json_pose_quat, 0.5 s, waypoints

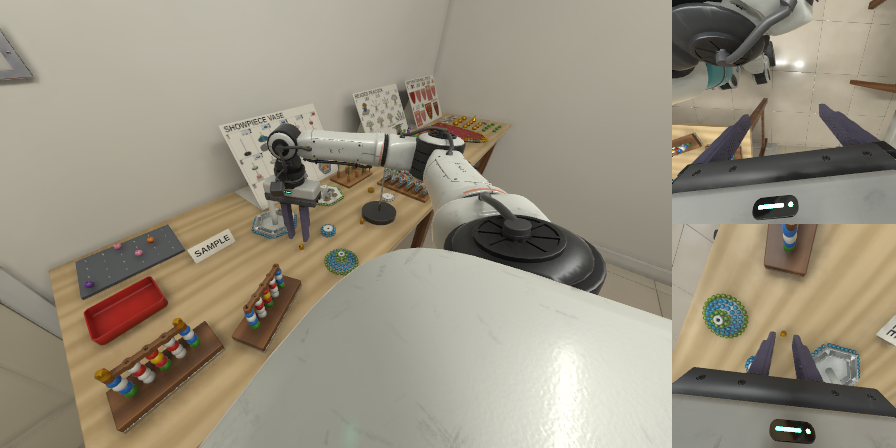R 441 -434 59, -1 0 -100, 97 24 -1, 32. L 196 284 290, 0 0 -100, 0 100 0, 128. Base. Head -60 39. Camera 113 -74 489, 39 -67 -64, -87 -50 0
{"right": {"position": [0.441, -0.434, 0.059], "rotation": [0.005, -0.617, -0.787, 0.001], "gripper": 0.032}, "left": {"position": [0.196, 0.284, 0.290], "rotation": [0.000, 0.000, 1.000, 0.000], "gripper": 0.128}, "base": [0.000, 0.000, 0.000], "head": [-1.045, 0.688]}

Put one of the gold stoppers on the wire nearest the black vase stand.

{"right": {"position": [0.443, -0.437, 0.047], "rotation": [0.002, -0.614, -0.789, -0.001]}, "left": {"position": [0.195, 0.285, 0.290]}}
